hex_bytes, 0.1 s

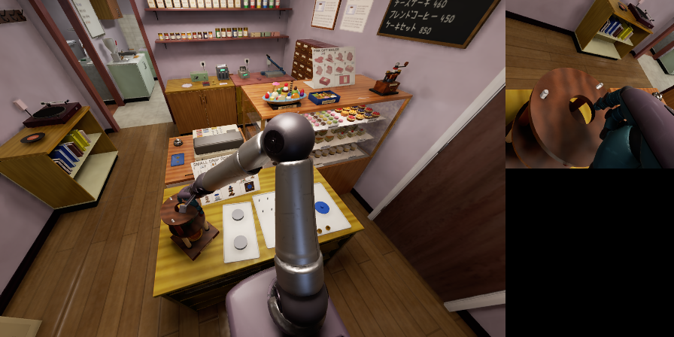R -272 637 415, -4 100 2, -90 -5 43, 72, tips 15 -13 123, 15 106 123, 6 43 75, -10 40 66, -21 39 60. Base. Camera 978, 0 70 72, 100 0 0

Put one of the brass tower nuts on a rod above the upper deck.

7B77D87D680080080052C7FF87481A7FA7A181D800800800800800800800800800800800800
